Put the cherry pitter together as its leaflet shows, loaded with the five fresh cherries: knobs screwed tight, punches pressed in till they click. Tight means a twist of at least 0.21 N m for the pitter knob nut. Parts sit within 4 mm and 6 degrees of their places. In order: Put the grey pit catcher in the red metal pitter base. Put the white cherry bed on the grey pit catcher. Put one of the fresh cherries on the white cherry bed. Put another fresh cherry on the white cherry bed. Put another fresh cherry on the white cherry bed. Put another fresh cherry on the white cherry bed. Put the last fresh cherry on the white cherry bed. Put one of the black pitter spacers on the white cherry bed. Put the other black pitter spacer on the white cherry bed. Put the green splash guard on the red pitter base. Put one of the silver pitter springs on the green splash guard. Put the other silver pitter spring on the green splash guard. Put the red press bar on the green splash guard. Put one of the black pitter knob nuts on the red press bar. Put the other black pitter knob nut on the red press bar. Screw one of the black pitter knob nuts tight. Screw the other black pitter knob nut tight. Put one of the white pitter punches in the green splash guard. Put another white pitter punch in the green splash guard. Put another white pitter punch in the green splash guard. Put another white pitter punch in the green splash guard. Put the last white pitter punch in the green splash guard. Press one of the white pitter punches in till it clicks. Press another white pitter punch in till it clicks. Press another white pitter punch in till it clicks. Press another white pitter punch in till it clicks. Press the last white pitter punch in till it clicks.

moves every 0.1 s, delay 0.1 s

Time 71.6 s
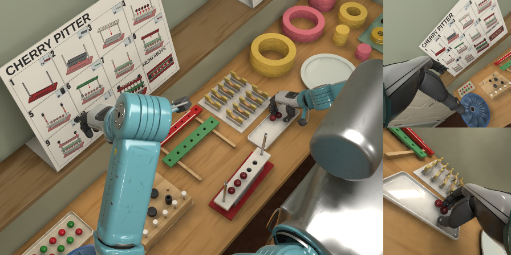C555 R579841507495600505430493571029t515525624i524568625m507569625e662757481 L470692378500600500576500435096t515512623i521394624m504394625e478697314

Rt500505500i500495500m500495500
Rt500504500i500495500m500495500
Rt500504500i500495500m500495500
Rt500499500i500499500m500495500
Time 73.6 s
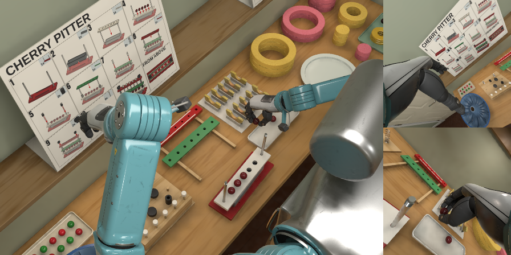C555 R554820484494600504419493558016t515531624i524562626m506562625e648765484 L470692378500600500576500435096t515512623i521394624m504394625e478697314

R478494455500493500500
R489501450500493500500t501510497
R500508450500493500500
R509512453499493500500
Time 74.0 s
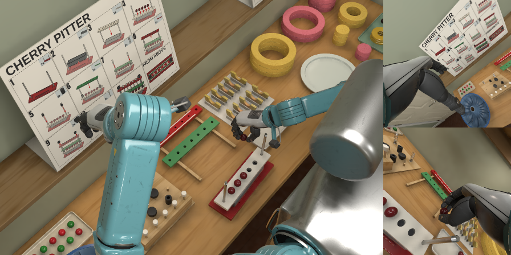C555 R544817465494600504413493550015t515531624i524561625m506561625e636773481 L469692378500600500576500435096t515512623i521394624m504394625e478697314

R512512463499494500500
R509509475500495500500
R505506486
R503503493
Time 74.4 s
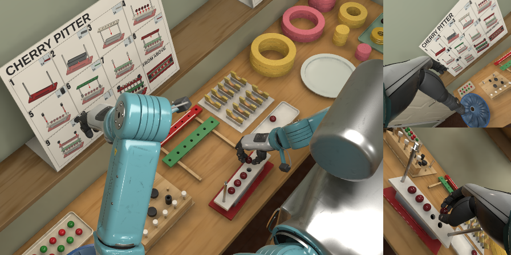C555 R548821450494600503409493542015t515531624i524561625m506562625e636779475 L470692378500600500576500435096t515512623i521394624m504394625e478697314

R502501497
hold
hold
hold
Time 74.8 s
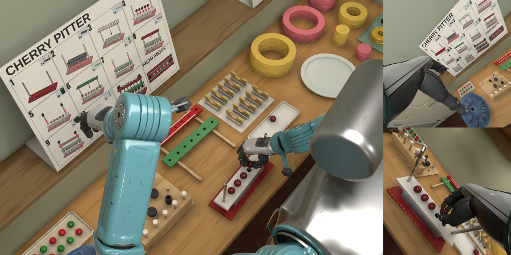C555 R549822447494600503409493541015t515531624i524561625m506562625e637780474 L470692378500600500576500435096t515512623i521394624m504394625e478697314

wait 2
R500507501
R500514501500499501500
R500516500
R500513500e501500499
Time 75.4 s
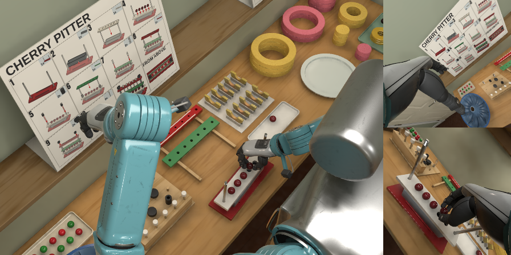C555 R549826448493600503409493541015t515531624i524561625m506562625e638780474 L470692378500600500576500435096t515512623i521394624m504394625e478697314

R500507500
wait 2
Rt500505499i499497499m500498499
Rt500499500i500499500m500499500
Ri500501500m500501500
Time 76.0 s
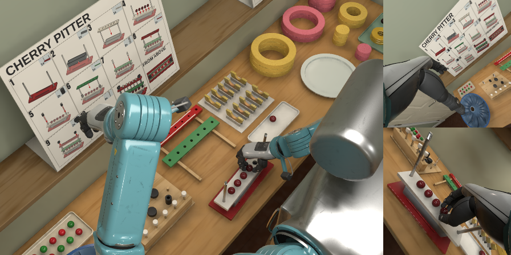C555 R549828448493600503409493540016t515531624i524562625m506562625e638780474 L470692378500600500576500435096t515512623i521394624m504394625e478697314

Rt500498500i500502500m500502500
Rt500498500i500502500m500503500
Rt500497500i500503500m500503500
Rt500494500i500506500m500504500
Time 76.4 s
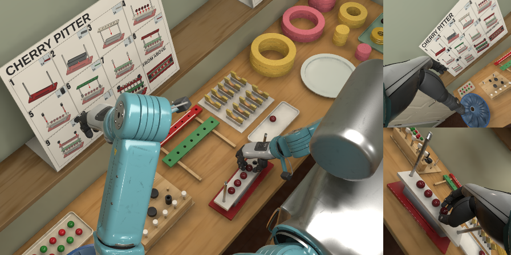C555 R549828448493600503409493540020t515530624i525564625m506565625e638780474 L470692378500600500576500435096t515512623i521394624m504394625e478697314

Rt500493501i499504500
Rt500493501
Rt500494501m500501500
R500500500t500494501m500501500
R500498500
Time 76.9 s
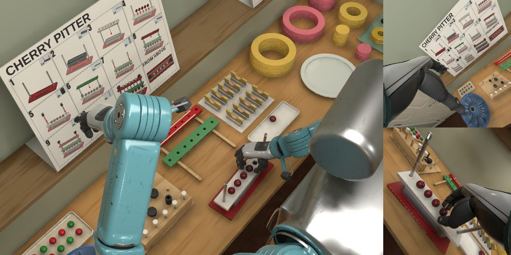C555 R548828448493600503409493540028t515525624i524569625m506568625e638780474 L470692378500600500576500435096t515512623i521394624m504394625e478697314

R500491500500499500500
R500481500500497500500t500502500
R498470504500492500500t500504500
R496460510500486500500
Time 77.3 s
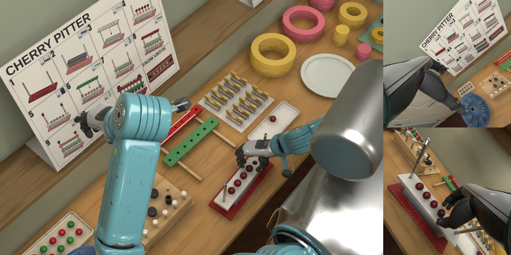C555 R549824448493600503408493539033t515521625i524569625m507569625e638779475 L470692378500600500576500435096t515512623i521394624m504394625e478697314

R494457519500482500500
R494460528500481499500
R496467536500480499500
R501477544499480500500
